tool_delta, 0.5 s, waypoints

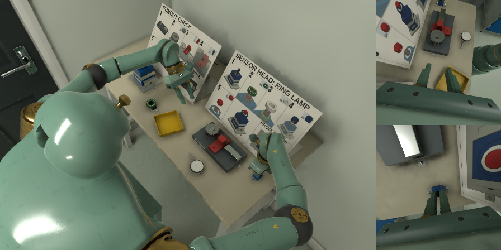R 277 945 452, 1 100 0, 77 -1 63, 9. L 0 834 731, 36 82 -45, -78 0 -63, 35. Base. Camera 1827, 0 81 58, 100 0 0

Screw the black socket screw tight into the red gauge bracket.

R501497462500500497491 L500500500500500500500 B500500500
